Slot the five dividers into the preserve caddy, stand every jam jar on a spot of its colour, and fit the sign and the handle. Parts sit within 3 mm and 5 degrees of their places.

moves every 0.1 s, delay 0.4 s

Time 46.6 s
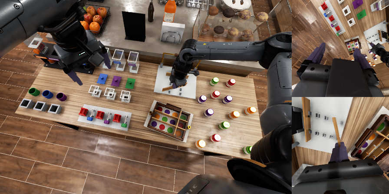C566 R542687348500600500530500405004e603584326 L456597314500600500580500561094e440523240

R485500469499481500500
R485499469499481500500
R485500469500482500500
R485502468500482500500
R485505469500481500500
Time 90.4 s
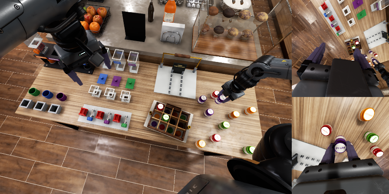C566 R611680325500600500538500408038e645559283 L459592311500600500580500560094e442518238

R449497484
R449497483
R449498483
R449498484
R449498484
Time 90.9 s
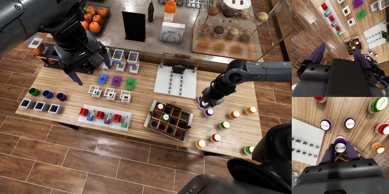C566 R582679316500600500538500408038e639565293 L459592311500600500580500560094e442518238

R449497483e455518534
R450498483500499500500e449517532
R450498484e445517528
R449498483e441515524
R448498484e436505522
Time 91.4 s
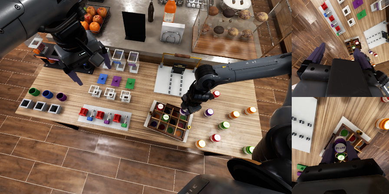C566 R553678307500600500538500408038e622576312 L459592311500600500580500560094e442518238

R451501484e434496518
R460507487e445499510
R470513490e461507503
R484515494
R494514498
